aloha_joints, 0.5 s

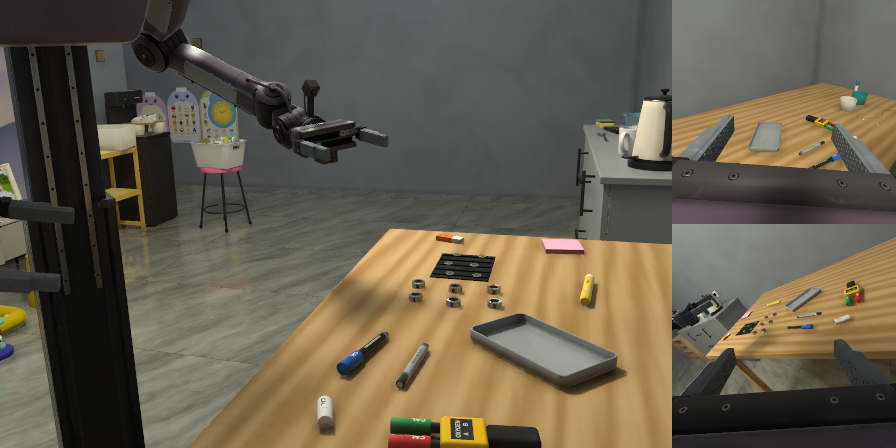R joints 3 50 -39 93 -31 34 -135, 411 -91 966, 27 94 -19, 84 -33 -42, 110. L joints -57 -1 36 114 -24 31 -169, 296 408 1024, 100 2 -7, 2 -100 -9, 110. Torso joints 887. Camera 1213 -183 1178, -83 50 -26, 52 85 -3
[-0.991, -0.021, 0.633, 1.997, -0.426, 0.549, -2.943, 1.00, 0.057, 0.878, -0.689, 1.627, -0.533, 0.587, -2.348, 1.00, 0.887]

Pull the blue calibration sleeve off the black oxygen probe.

[-1.000, 0.026, 0.623, 2.045, -0.438, 0.447, -2.950, 0.64, 0.053, 0.872, -0.677, 1.691, -0.523, 0.492, -2.299, 0.64, 0.887]
